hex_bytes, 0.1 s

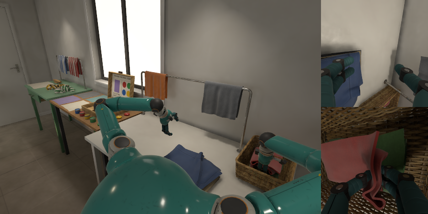R 541 628 740, 29 90 33, -59 43 -68, 1, tips 0 -11 145, 12 8 147, -12 7 147. L 75 493 946, 41 77 49, 50 -64 58, 79, tips 0 49 146, 12 -48 147, -12 -48 147. Base. Camera 695, 0 36 93, 100 0 0

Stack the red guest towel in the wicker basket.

80082D80B7EA801801FFF8008008008008008008008008008008008008008008005DA800800800800800800800800800800800800
